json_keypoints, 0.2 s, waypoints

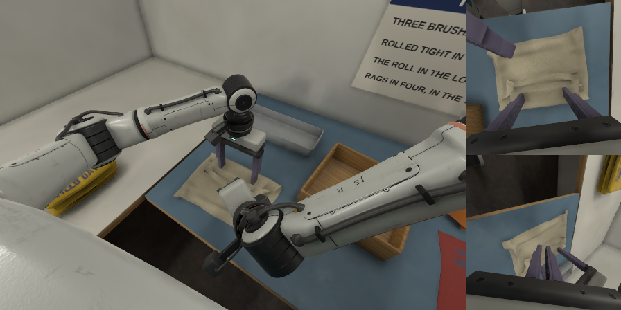R 371 144 73, 49 45 -75, 32 71 63, 10. L 490 182 31, 0 -1 -100, 13 99 -1, 100. Base. Head 25 48. Camera 141 34 522, 61 28 -74, 42 -91 0
{"right": {"points": [312.1, 89.9, 162.3, 366.1, 133.1, 63.1, 375.7, 154.4, 82.1]}, "left": {"points": [489.8, 182.3, 150.7, 497.3, 241.2, 30.3, 482.0, 121.8, 31.1]}, "base": [0.0, 0.0, 0.000], "head": [0.438, 0.838]}

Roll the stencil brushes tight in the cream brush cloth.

{"right": {"points": [308.7, 118.4, 147.5, 370.1, 161.0, 53.1, 374.3, 176.5, 65.0]}, "left": {"points": [490.0, 182.2, 148.7, 497.5, 241.8, 28.6, 482.4, 122.4, 28.7]}, "head": [0.441, 0.837]}
